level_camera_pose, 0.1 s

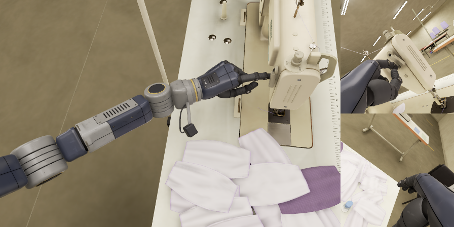R -75 371 -190, 0 100 0, 99 0 -16, 96, tips 15 -12 123, 21 106 124, 4 106 125, -13 107 122, -28 104 102. L 112 620 367, 72 67 20, -64 74 -19, 0, tips 33 -78 94, 28 -110 121, 5 -40 64, -10 -38 59, -22 -37 54. Camera 740, -14 89 44, 99 15 0
R481593202500600500599500484096t500500500i500500500m500500500r500500500l500500500 L528655342572567520436574481000t500500500i500500500m500500500r500500500l500500500

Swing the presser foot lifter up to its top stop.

L528655340m500500501l500500501
